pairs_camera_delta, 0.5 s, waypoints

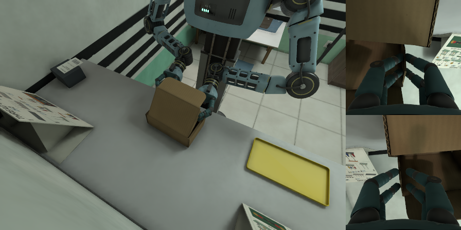R -45 -95 708, -47 82 -33, 86 36 -35, 13, tips 19 -16 131, 19 13 131, -19 13 130, -19 -14 132. L 98 3 645, -41 85 -34, 91 37 -17, 0, tips 18 8 130, 19 -5 130, -19 -7 130, -19 6 130. Base. Camera 653, -1 -57 -82

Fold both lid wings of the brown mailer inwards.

R: position x=-60 y=-41 z=-7 rotation rx=+7.1 ry=-9.2 rz=-15.0 grip=+37 thumb thumb_x=+0 thumb_y=-17 thumb_z=+0 index index_x=+0 index_y=+21 index_z=+0 middle middle_x=+0 middle_y=+19 middle_z=+1 ring ring_x=+0 ring_y=-19 ring_z=-1 | L: position x=+0 y=+1 z=+0 rotation rx=-0.2 ry=+0.0 rz=-0.3 thumb thumb_x=+0 thumb_y=-22 thumb_z=-13 index index_x=+0 index_y=+30 index_z=-22 middle middle_x=+0 middle_y=+31 middle_z=-21 ring ring_x=+0 ring_y=-29 ring_z=-20 | base forward=+0 left=+0 turn_left=+0.0
